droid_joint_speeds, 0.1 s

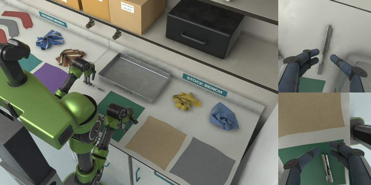R joints -7 -16 139 -8 -83 -170, 393 -197 98, 1 0 -100, -100 8 -1, 21, tips 0 -20 146, 12 19 147, -12 19 146. L joints -1 10 104 -8 -75 -172, 583 231 59, 0 3 -100, 99 14 1, 26, tips 0 22 145, 12 -21 146, -12 -21 146. Torso joints 696. Base. Camera -282 -729 1437, 53 35 -77, 54 -84 -1

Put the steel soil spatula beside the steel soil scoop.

[0.00, 0.00, 0.00, 0.00, 0.00, 0.00, 0.83, 0.000, 0.000, 0.000, 0.000, 0.000, 0.000, 0.000, 0.000, 0.000, -0.02, -0.07, -0.04, -0.10, 0.15, 0.11, 0.80, 0.000, 0.000, 0.000, 0.000, 0.000, 0.000, 0.000, 0.000, 0.000, 0.000, 0.000, 0.000, 0.00]
